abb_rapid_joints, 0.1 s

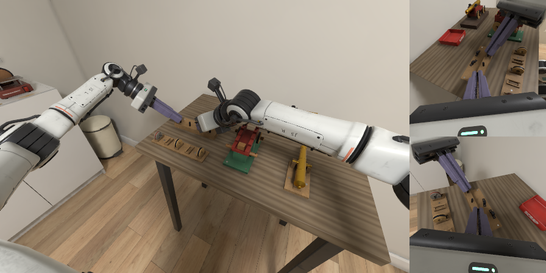R joints 89 -4 -93 66 -109 41 25, 600 229 42, 45 61 -65, 80 -60 0, 6. L joints 64 51 -42 56 -73 84 -68, 613 333 42, 30 -70 -65, -92 -40 0, 6. Torso joints 209. Base. Head 22 39. Camera 150 32 389, 72 29 -63, 37 -93 0
T_ROB_R: MoveAbsJ [88.8,-3.8,-92.7,65.6,-108.8,40.6,25.1], vmax, fine, tool0;
T_ROB_R: g_MoveTo 5.7;
T_ROB_L: MoveAbsJ [64.1,50.8,-42.2,56.4,-72.8,84.2,-68.1], vmax, fine, tool0;
T_ROB_L: g_MoveTo 5.7;
Set_torso [209.1];
Set_base [0.0,0.0,0.0];
Set_head [22.0,39.1];

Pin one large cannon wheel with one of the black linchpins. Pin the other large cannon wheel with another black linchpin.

T_ROB_R: MoveAbsJ [89.8,-3.6,-91.9,65.7,-107.9,41.6,24.6], vmax, fine, tool0;
T_ROB_R: g_MoveTo 0.4;
T_ROB_L: MoveAbsJ [65.4,50.9,-42.3,56.6,-72.9,85.0,-67.2], vmax, fine, tool0;
T_ROB_L: g_MoveTo 0.0;
Set_head [22.1,39.1];
